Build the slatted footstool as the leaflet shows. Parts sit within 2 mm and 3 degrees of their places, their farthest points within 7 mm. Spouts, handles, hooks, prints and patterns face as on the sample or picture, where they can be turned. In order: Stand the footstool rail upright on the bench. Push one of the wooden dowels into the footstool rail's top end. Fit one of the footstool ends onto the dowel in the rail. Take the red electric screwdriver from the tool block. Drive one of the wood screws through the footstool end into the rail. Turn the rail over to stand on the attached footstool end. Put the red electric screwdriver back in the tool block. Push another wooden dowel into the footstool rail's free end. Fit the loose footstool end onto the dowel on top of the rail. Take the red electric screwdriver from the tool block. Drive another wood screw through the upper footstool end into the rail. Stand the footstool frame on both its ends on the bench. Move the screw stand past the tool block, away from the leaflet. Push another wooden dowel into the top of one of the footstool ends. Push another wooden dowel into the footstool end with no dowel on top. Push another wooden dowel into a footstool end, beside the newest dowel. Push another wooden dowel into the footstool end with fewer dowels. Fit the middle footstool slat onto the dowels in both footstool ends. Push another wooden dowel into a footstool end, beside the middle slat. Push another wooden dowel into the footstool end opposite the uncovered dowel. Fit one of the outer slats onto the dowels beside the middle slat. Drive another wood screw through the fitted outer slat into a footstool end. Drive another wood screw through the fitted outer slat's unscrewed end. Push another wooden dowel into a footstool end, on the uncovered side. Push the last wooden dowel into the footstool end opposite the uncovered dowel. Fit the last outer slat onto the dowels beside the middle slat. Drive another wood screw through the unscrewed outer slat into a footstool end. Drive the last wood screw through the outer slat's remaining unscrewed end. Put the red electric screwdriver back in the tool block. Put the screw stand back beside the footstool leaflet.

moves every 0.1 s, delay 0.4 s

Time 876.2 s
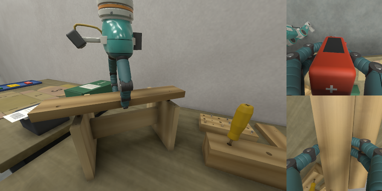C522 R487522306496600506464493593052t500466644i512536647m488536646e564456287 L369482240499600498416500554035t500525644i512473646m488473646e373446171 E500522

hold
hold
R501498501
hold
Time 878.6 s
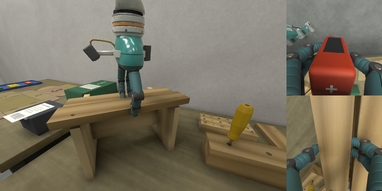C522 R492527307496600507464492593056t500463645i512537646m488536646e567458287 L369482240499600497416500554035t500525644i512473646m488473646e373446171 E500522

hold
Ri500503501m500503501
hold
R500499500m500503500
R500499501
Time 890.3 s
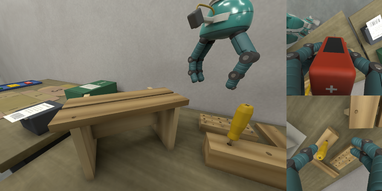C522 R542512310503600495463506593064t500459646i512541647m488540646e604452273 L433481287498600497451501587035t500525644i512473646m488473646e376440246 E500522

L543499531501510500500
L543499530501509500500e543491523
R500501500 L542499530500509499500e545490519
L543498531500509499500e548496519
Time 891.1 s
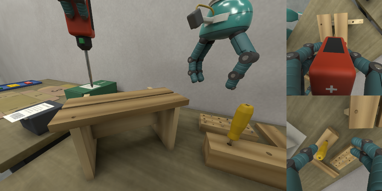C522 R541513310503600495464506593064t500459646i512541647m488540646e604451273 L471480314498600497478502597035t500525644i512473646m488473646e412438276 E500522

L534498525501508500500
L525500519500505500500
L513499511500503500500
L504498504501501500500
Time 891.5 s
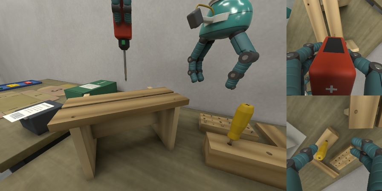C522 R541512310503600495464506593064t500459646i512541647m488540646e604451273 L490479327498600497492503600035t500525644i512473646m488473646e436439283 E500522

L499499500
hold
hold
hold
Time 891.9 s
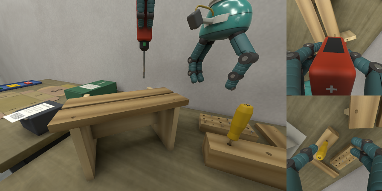C522 R541513310503600495464506593064t500459646i512541647m488540646e604452273 L502479335498600497501503600035t500525644i512473646m488473646e456440282 E500522

hold
B500498498
B501494491
B502488480
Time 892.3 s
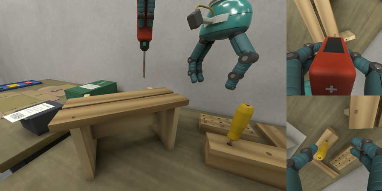C522 R541513310503600495464506593064t500459646i512541647m488540646e604452273 L502479335498600498500502600035t500525644i512473646m488473646e456440282 E500522

B503481470
B504475461
B504471455
B504468450
B504466446
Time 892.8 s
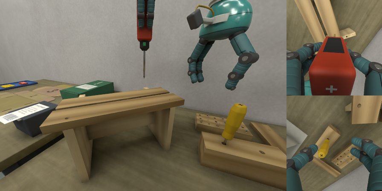C522 R541513310503600495464506593064t500459646i512541647m488540646e605452273 L502479335498600498500502600035t500525644i512473646m488473646e456440283 E500522

B505466445
B505466446
B504468449
B503471454
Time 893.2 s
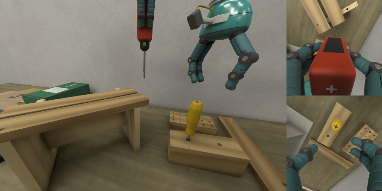C522 R542513310503600495464506593064t500459646i512541647m488540646e604452273 L502479335498600497500503600035t500525644i512473646m488473646e456440282 E500522

B503475461
B503481469
B502487479
B501494489
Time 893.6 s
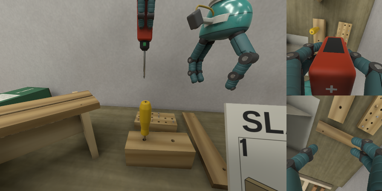C522 R541513310502600495463506593064t500459646i512541647m488540646e604452273 L502480335497600497500503600035t500525644i512473646m488473646e456440282 E500522

hold
hold
hold
hold
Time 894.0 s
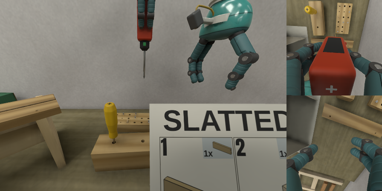C522 R541513310502600495463506593064t500459646i512541647m488540646e604452273 L502479335497600498500503600035t500525644i512473646m488473646e456440282 E500522

hold
hold
hold
L500501500
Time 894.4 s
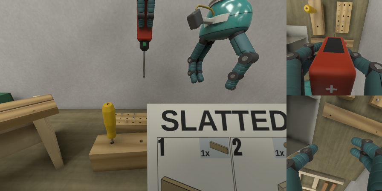C522 R541513310503600495463506593064t500459646i512541647m488540646e604452273 L502479335498600498500502600035t500525644i512473646m488473646e456440283 E500522

L501509501
L501519501
L501530502
L502538504
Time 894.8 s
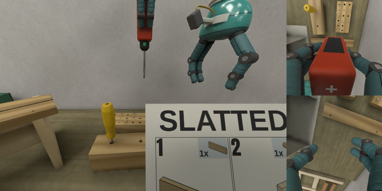C522 R541513310503600495464506593064t500459646i512541647m488540646e604452273 L502479335498600498500502600035t500525644i512473646m488473646e456440283 E500522

L502541504
L503541503
L503541503
L502540503
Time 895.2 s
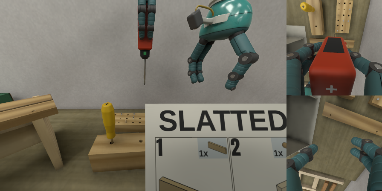C522 R541513310503600495464506593064t500459646i512541647m488540646e604452273 L502488336498600498500502600035t500525644i512473646m488473646e454444284 E500522

L502533503
L502524502500500499500
L501512501
hold
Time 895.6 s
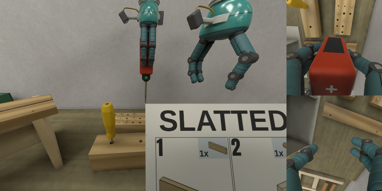C522 R541513310503600495464506593064t500459646i512541647m488540646e604452273 L503506338497600498500502600035t500525644i512473646m488473646e453453286 E500522

hold
hold
hold
hold
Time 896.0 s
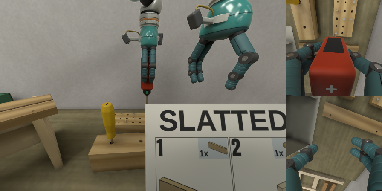C522 R541513310503600495464506593064t500459646i512541647m488540646e604452273 L504517339498600497500503600035t500525644i512473646m488473646e453459287 E500522

L500499501
hold
L500499500
Li500539482m500540480
hold
L500501500
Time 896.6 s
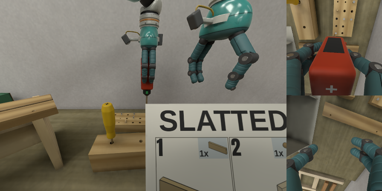C522 R541513310503600495464506593064t500459646i512541647m488540646e604452273 L504517339498600498500502600035t500525644i512473646m488473646e453459287 E500522

L501506501
L502511502
L502513502
L500511501
L500507500
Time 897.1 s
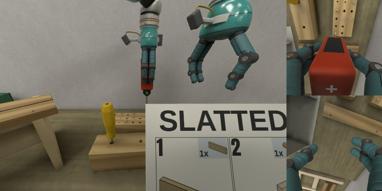C522 R541513310503600495464506593064t500459646i512541647m488540646e604452273 L504518339498600498500502600035t500525644i512473646m488473646e453460287 E500522

L500503500501501500500
hold
L500499500500500500500
hold
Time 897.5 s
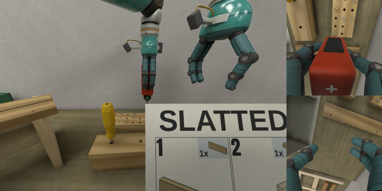C522 R541513310503600495463506593064t500459646i512541647m488540646e604452273 L504523340498600497500503600035t500525644i512473646m488473646e454463287 E500522

hold
L500501499
L501505499
L501509500
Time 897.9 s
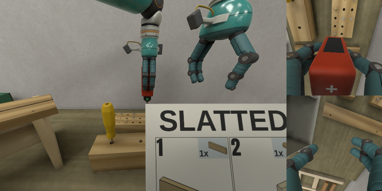C522 R541513310503600495463506593064t500459646i512541647m488540646e604452273 L504524340498600498501502600035t500525644i512473646m488473646e454463287 E500522

L500509500
L499509500
hold
L500506500
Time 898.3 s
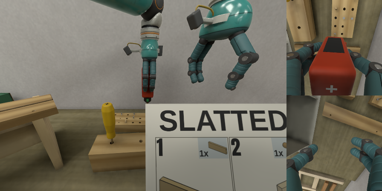C522 R541513310503600495464506593064t500459646i512541647m488540646e604452273 L505525340498600498501502600035t500525644i512473646m488473646e454464287 E500522

hold
hold
hold
hold
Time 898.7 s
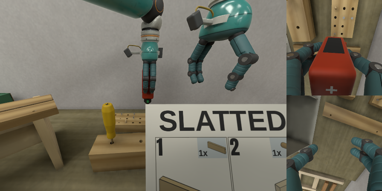C522 R541513310503600495464506593064t500459646i512541647m488540646e604452273 L505527340498600498501502600035t500525644i512473646m488473646e454465288 E500522

hold
hold
hold
hold
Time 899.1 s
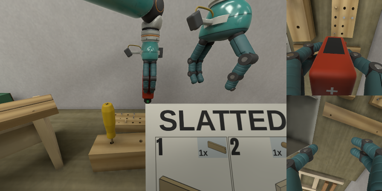C522 R541513310503600495464506593064t500459646i512541647m488540646e604452273 L505527340498600498501502600035t500525644i512473646m488473646e455465288 E500522

hold
hold
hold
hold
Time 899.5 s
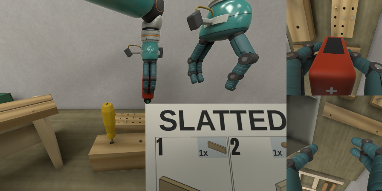C522 R541513310503600495464506593064t500459646i512541647m488540646e604452273 L505527340498600498501502600035t500525644i512473646m488473646e455465288 E500522

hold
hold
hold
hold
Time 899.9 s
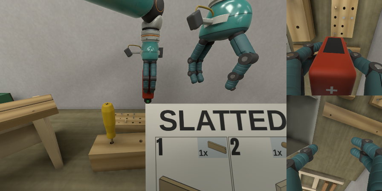C522 R541513310503600495464506593064t500459646i512541647m488540646e604452273 L505527340498600498501502600035t500525644i512473646m488473646e455465288 E500522

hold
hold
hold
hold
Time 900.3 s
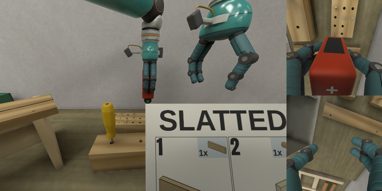C522 R541513310503600495464506593064t500459646i512541647m488540646e604452273 L505527340498600498501502600035t500525644i512473646m488473646e455465288 E500522

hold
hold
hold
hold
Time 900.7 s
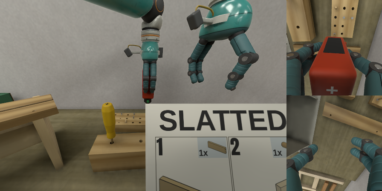C522 R541513310503600495464506593064t500459646i512541647m488540646e604452273 L505527340498600498501502600035t500525644i512473646m488473646e455465288 E500522

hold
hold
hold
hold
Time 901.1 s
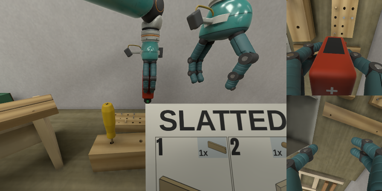C522 R541513310503600495464506593064t500459646i512541647m488540646e604452273 L505527340498600498501502600035t500525644i512473646m488473646e455465288 E500522

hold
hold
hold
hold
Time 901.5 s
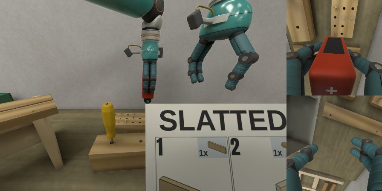C522 R541513310503600495464506593064t500459646i512541647m488540646e604452273 L505527340498600498501502600035t500525644i512473646m488473646e455465288 E500522

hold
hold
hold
Rt500507500i500493500m500492500 L499499500
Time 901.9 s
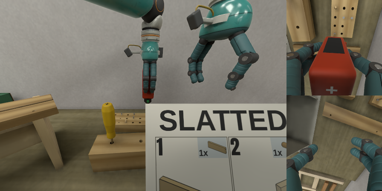C522 R541513310503600495464506593064t500459646i512541647m488540646e604452273 L505527340498600498501502600035t500525644i512473646m488473646e455465288 E500522

Rt500512500i500488500m500488500 L499492500
Rt500512500i500488500m500488500 L499482500
R499499499500499500500t500512500i500488500m500488500 L499473499
R492501499501496500500t500507498i500495499m500495499 L496466496500499500500
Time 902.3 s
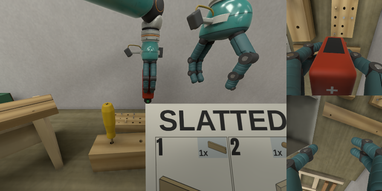C522 R541513310503600495464506593064t500459646i512540647m488540646e604452273 L505526340498600498501502600035t500525644i512473646m488473646e454465288 E500522

R483502499502491501500t500522492i500483495m500483495 L490461492500498500500
R474502499504487501500t500504499i500497499m500498500 L479460486500495500500
R467502498505483501500t500516495i500487497m500488497 L470463479499493500500
R465502498505482501500t500491504i500504503m500505503 L466466475499493500500
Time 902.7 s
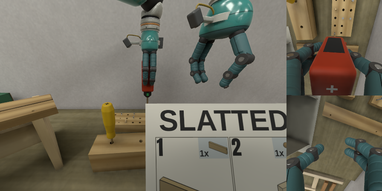C522 R541512310503600495462505593037t500473646i512527647m488526646e604451273 L504518340498600498501502600035t500525644i512473646m488473646e454461287 E500522

R465501498505482501500i500504502m500504502 L465467474500492500500
R466501498506482501500 L466468474499492500500
R465502499506481501500e477499509 L465467474499492500500
R465502499505481501500e477499509 L465468474499492500500
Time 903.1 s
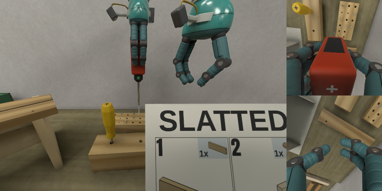C522 R531513309502600501447500585018t500484642i512519645m488519645e598452276 L496503334498600498494502600035t500525644i512473646m488473646e441451287 E500522

R466501498505482501500e477500508 L465468474499492500500
R466502498505482501500 L463472473499491500500
R466500499506482502500 L462474472500491500500
R465502499505482501500 L460484470499492500500
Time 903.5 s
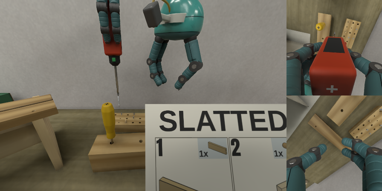C522 R514513309499599511423492563029t500476645i512522647m488522647e588453281 L479487321499600499481501598035t500525644i512473646m488473646e422443282 E500522

R465502499505482500500 L458491469499492500500
R465501498506482500500 L456496469499492500500
R465501498507482499500 L456498468499492501500
R465501498507482498500e471497502 L457499468499492501500
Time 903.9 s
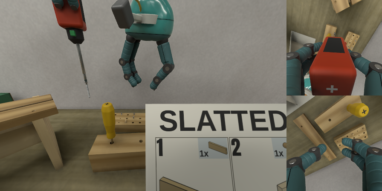C522 R499514308493598517409487539029t500476645i512523647m488522647e578453284 L463476309499600499469501595035t500525644i512473646m488473646e405436273 E500522

R466501499508483498500e470496500 L457500468499492500500
R466501499508483497500e470497499 L456499468499492500500
R466501498508483497500 L457498469500492500500
R466502498508483496500 L457500469499492500500
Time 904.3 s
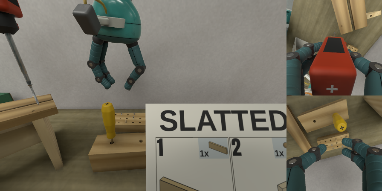C522 R483514308489597524402486512029t500476645i512523647m488522647e566454287 L444474295499600498457501590035t500525644i512473646m488473646e388436258 E500522

R465501499508483496500 L457499468499492500500
R465501498508483497500 L456498468500492500500
R466501498508483497500 L456499468500492501500
R466500499508483497500 L457499468500492501500
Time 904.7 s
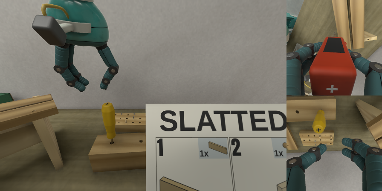C522 R468515307486594532402491485029t500476645i512523647m488522647e553453286 L425475281500600498447501584035t500525644i512473646m488473646e374438239 E500522

R466501499508483497500 L459499470500492500500
R466502499508483497500e472499490 L465499475499493500500e500509460
R467503498508484497500 L474499481499495500500
R474507499506487497500 L486499490
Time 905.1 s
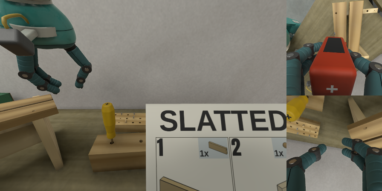C522 R453515307482590539409500459029t500476645i512523647m488522647e540453284 L406475267500600498437501577035t500525644i512473646m488473646e366441214 E500522

R484511500504492498500
R494509500502496500500
hold
R500500500
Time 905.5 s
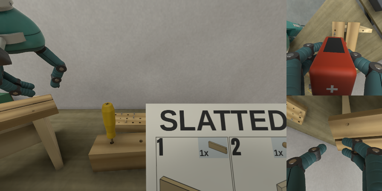C522 R440516306477587544420509441029t500476645i512523647m488522647e528453280 L394475257501600498430502572035t500525644i512473646m488473646e366444196 E500522

hold
hold
R502502499 L500502501
R503505498501500500500 L500506501
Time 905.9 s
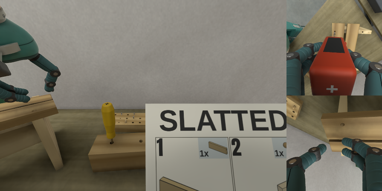C522 R435519306475586545425512435029t500476645i512523647m488522647e524456279 L392475256500600497430502571035t500525644i512473646m488473646e366444195 E500522

R502509498 L501509500500499501500
R501512499 L501510500
R500512499 L500508501
R500508500 L500505500
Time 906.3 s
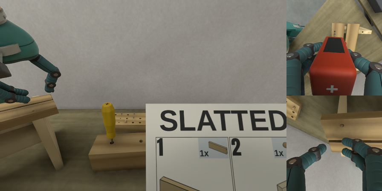C522 R436520306475586545425512435029t500476645i512523647m488522647e525456279 L392475257500600497430502571035t500525644i512473646m488473646e366444195 E500522

R501506500500500500500
Ri500503501
Ri500504502 L500499501
hold
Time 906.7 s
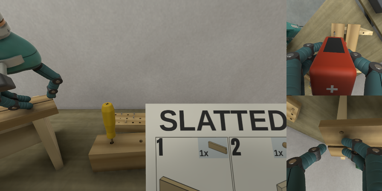C522 R436523305474585546425512435028t500476645i512521646m488522647e525458279 L393480257499600497429501571035t500525644i512473646m488473646e366444193 E500522

hold
Ri500505503 L501499501
L501500501
Ri500506503 L501502501
Ri500506503 L500503500
